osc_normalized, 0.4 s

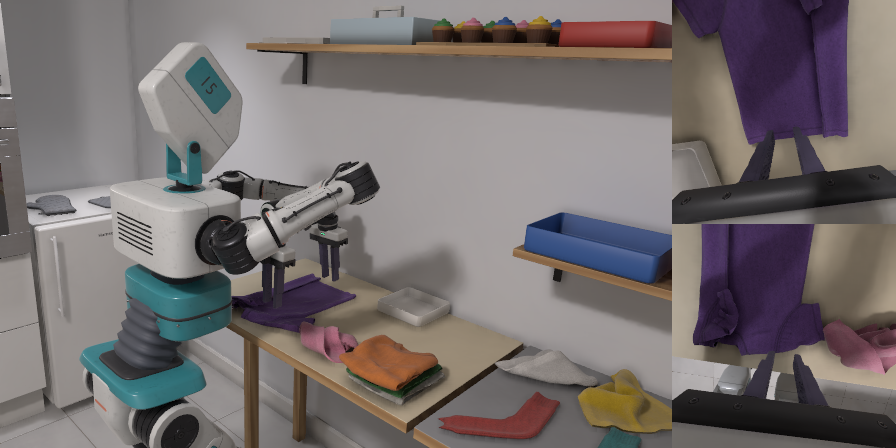R 287 -79 864, 0 3 -100, -1 -100 -3, 34. L 589 -11 842, 10 -2 -99, 1 100 -2, 35. Base. Camera -647 -1195 1514, 70 66 -28, 69 -72 4

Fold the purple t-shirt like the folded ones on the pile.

[-0.042, 0.228, -0.153, -0.043, 0.001, 0.000, 0.47, 0.101, -0.125, -0.067, 0.023, 0.002, 0.001, 0.46, 0.000, 0.000, 0.000]
